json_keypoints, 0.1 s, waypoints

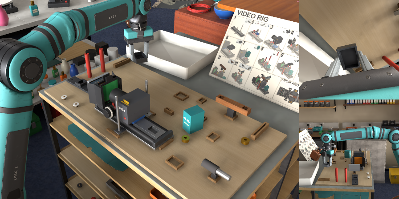R 836 -60 100, 0 1 -100, -75 66 0, 49. Base. Camera -151 -637 665, 73 39 -57, 47 -88 -1
{"arm": {"points": [835.9, -60.1, 219.5, 862.4, -82.5, 99.5, 810.4, -36.5, 99.5]}, "base": [0.0, 0.0, 0.000]}

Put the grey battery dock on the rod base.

{"arm": {"points": [748.3, -128.5, 289.5, 763.4, -154.2, 169.5, 733.5, -102.8, 169.5]}, "base": [0.4, -0.1, 0.000]}
